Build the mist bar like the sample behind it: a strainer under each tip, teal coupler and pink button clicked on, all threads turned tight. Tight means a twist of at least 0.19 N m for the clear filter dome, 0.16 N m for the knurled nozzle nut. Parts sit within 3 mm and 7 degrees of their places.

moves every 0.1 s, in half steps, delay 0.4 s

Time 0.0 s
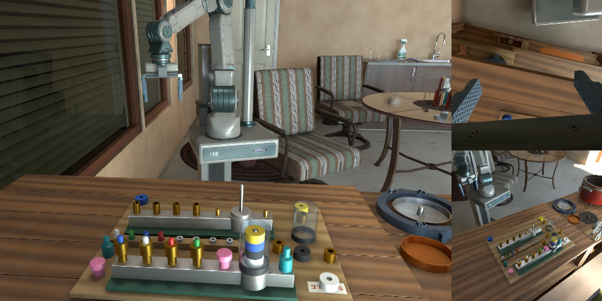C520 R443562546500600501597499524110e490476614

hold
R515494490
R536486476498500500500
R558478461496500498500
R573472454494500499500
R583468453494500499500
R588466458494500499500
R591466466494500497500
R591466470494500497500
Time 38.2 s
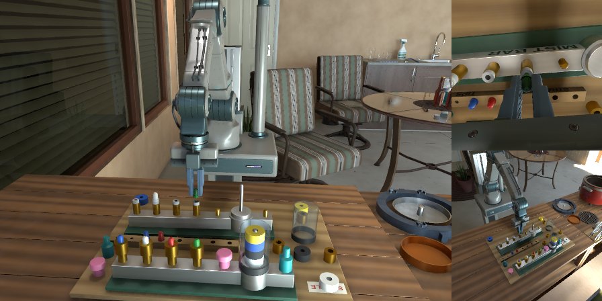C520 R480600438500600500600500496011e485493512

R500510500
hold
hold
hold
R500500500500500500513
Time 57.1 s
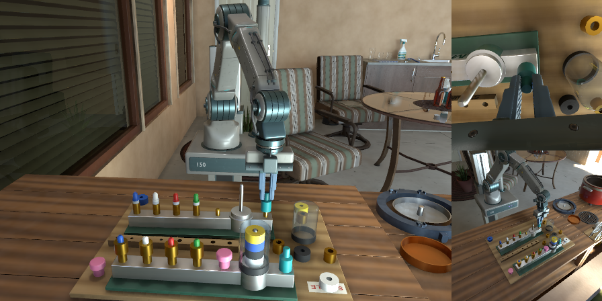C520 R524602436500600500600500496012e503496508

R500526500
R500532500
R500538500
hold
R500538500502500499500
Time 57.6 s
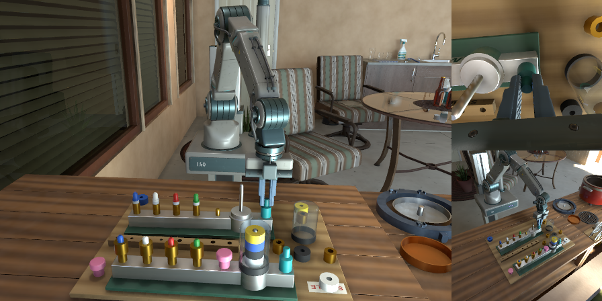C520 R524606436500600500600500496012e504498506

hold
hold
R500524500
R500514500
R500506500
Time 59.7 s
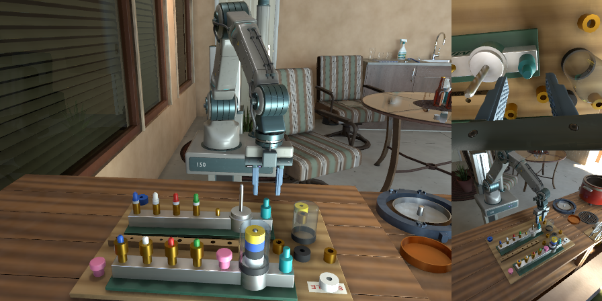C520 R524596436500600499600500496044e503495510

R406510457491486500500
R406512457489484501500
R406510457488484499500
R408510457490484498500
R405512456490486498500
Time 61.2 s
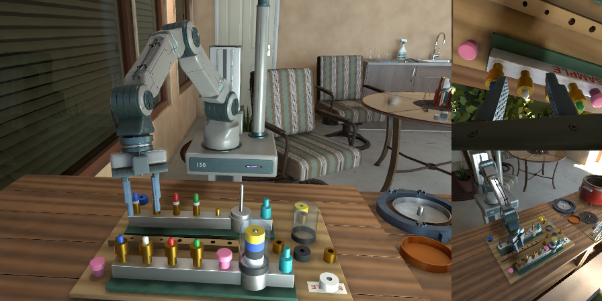C520 R451594402510596475593500537044e462511500

R467568485495496498500
R491570495
R500554500
R500532500
R500512500
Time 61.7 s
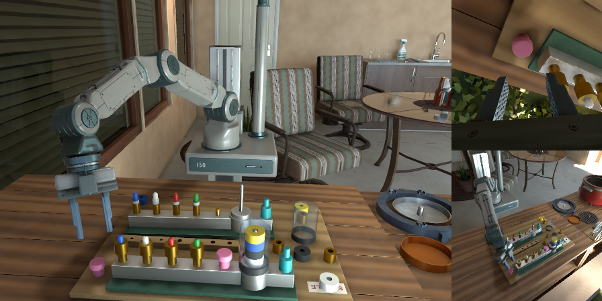C520 R432603394516594470589499546044e451528494

hold
hold
R500516500
R502532499
R503534501
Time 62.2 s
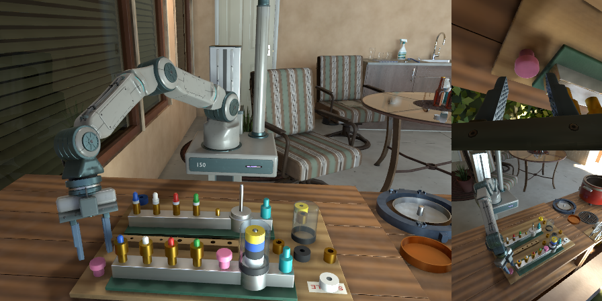C520 R431613394516594470589500546044e449533492

R503526501
R500512500
hold
R500500500
R500500500500498500483
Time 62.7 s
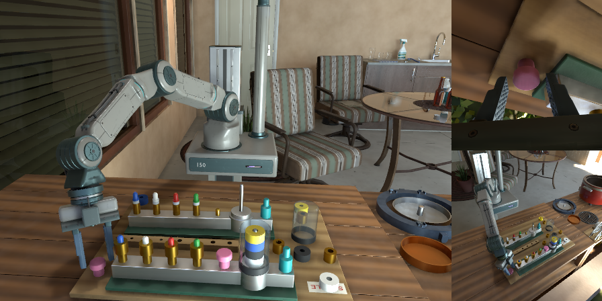C520 R432619394516594470589500546044e448535492

hold
hold
hold
hold
hold
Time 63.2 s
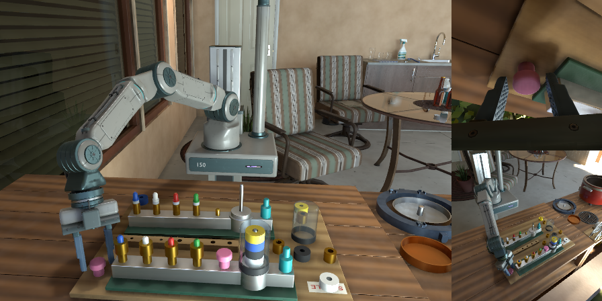C520 R432620394516594470588500547032e448536491

R504468505500502500500
R510434508
R519408513500502500500
R532408521500504500500
R556432536500506500500
R578462555500508500500
R590480562502510499500
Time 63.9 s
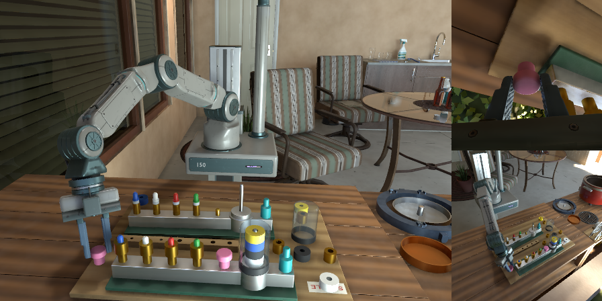C520 R434608395515594469589500546031e450528494

R590484562502510499500
R590486562502510499500
R590486562500510500500
R591486564500510500500
R590486562502510499500
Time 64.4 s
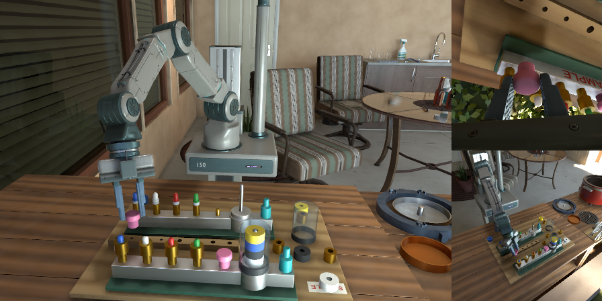C520 R451597407513594468592500539031e458509504

R590486562502510499500
R587492561502510499500
R580520556500510500500
R566546544500508500500
R545550530
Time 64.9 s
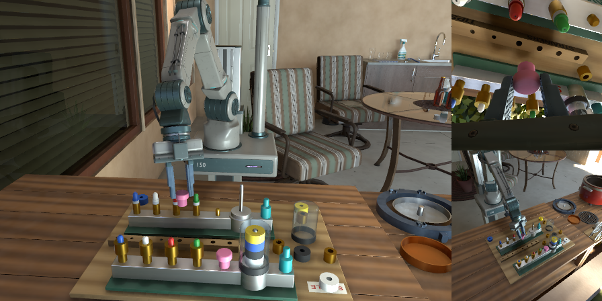C520 R476593424510594467596500530031e473492517

R524538518501502497500
R510520507499502498500
R503506501500502500500
hold
hold
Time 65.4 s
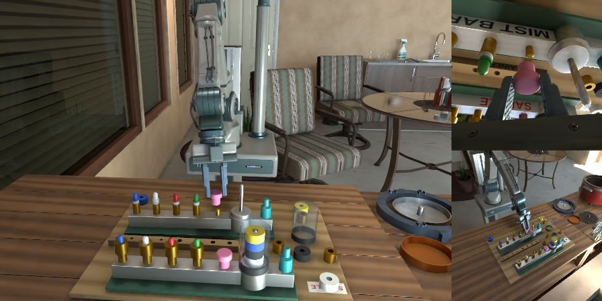C520 R493601436507594467597500523031e485487522

R500512500500500500492
R500522500
R500530500
R498528501500500500504
R500526500
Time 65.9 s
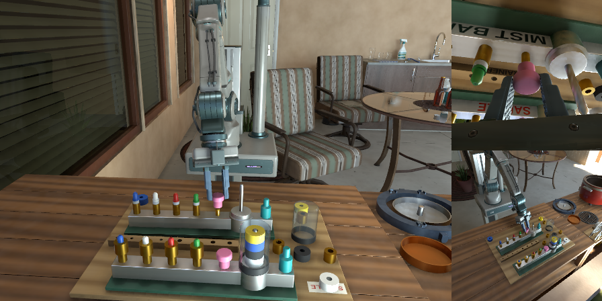C520 R494603437507594467598500522031e485487521

R501524497
R501528497
R500534496
R502534495
hold
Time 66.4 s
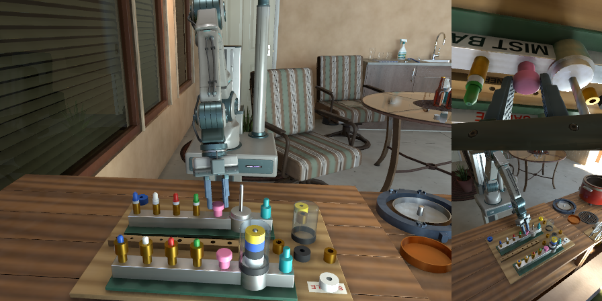C520 R494609437507594466598500522030e485490517

hold
hold
R501520497
R502512499
R500504500
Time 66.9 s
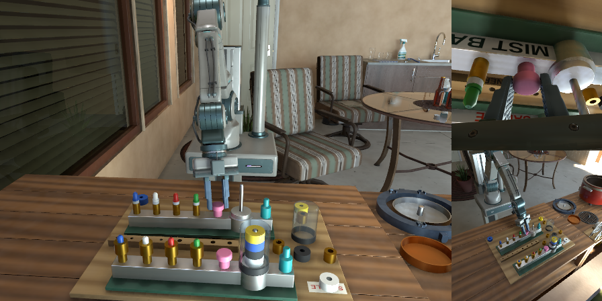C520 R494609437507594465598500522030e485490517

R500498500
R500496500
hold
hold
R500496500500500500514
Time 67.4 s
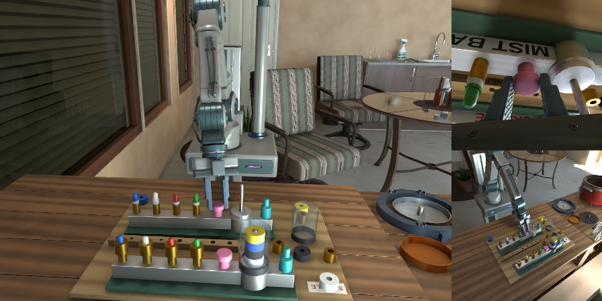C520 R494609437507594466598500522030e485490517

hold
hold
R501500502
R501488502
R500462500
R500438500500500500506
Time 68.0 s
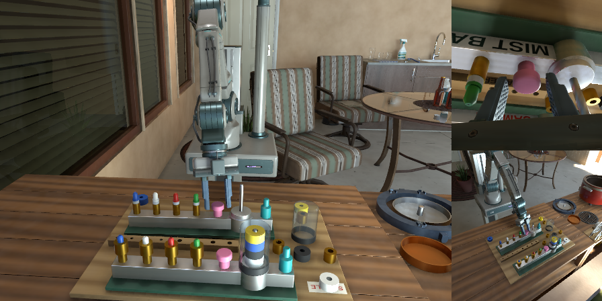C520 R494609437507594467598500522044e485490517

R500424500
R513422490
R533430472
R555456453503500501500
R567488441
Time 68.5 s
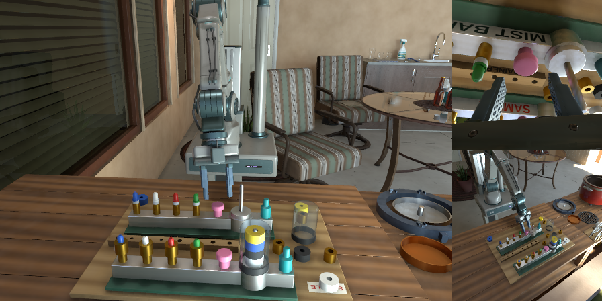C520 R494599437507594467598500522050e486487522

R572512436504500500500
R574522435
R574524435502500499500
R574526435503500501500
R572526436503500501500
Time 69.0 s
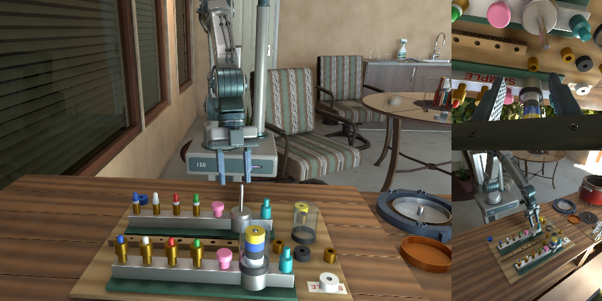C520 R506588426507595468598500522050e491487522

R574524435
R572524436502500499500
R572524436503500501500
R568534438503500501500
R563548445
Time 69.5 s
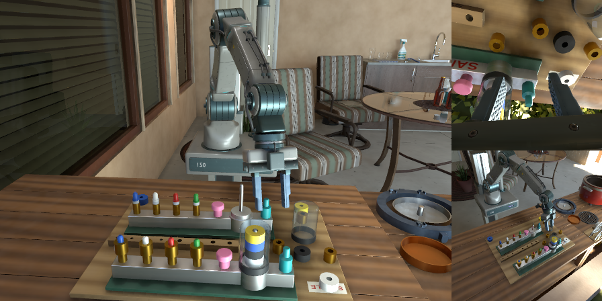C520 R526594408506596472598500522050e501499504

R553562454500500500500
R547570459500500500500
R536562468
R523544478500500500500
R512522488
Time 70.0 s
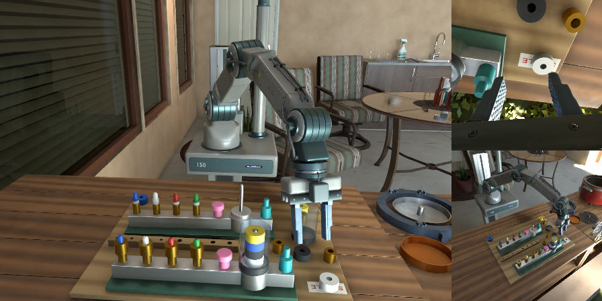C520 R544604392506596474598500522050e512520489

hold
hold
hold
hold
R500516500
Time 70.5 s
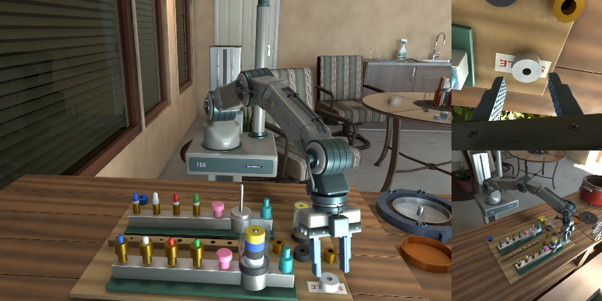C520 R552617386505597475598500522050e519538481

R500532500
R500536500
R500526500
R500512500
R500504500
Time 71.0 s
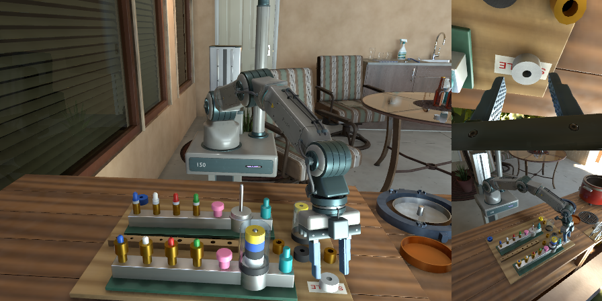C520 R552619386505597474598500522050e519539481

hold
R500500500500500500482
R500498500
hold
hold
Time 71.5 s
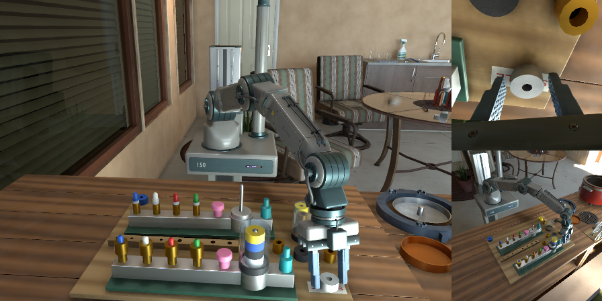C520 R552624386505597474598500522050e519542480

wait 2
R489478514
R476454529
R458442548
R447448562
R441448569
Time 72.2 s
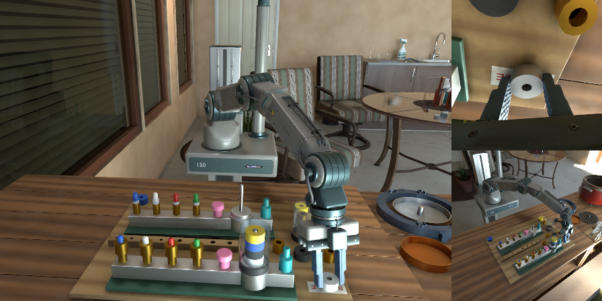C520 R552623386505597475598500522036e519539481

R442446571
R441448569
R439450570
R439448570
R441448569
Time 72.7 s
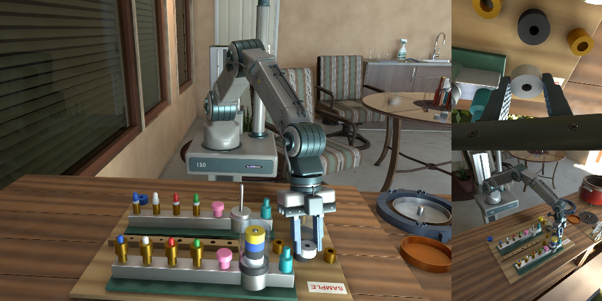C520 R541610399506596474598500522036e511517490

R443448568
R441450569
R441460569
R444474565
R458492548
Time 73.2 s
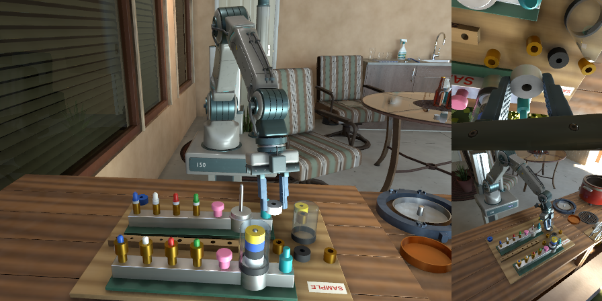C520 R524596418506596474598500522036e501496508

R474506530
R488510512
hold
R500500500
hold
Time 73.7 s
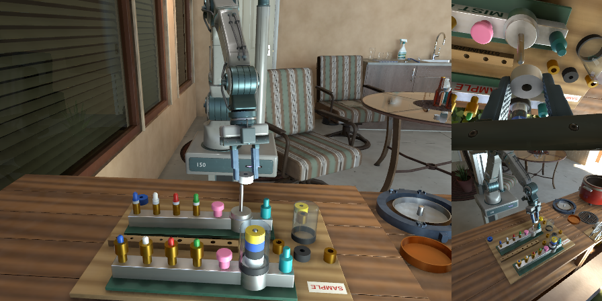C520 R510587435506596474598500522036e494485525

R500502500
R500508500
R500518500
R500528500
R500536500
R500546500
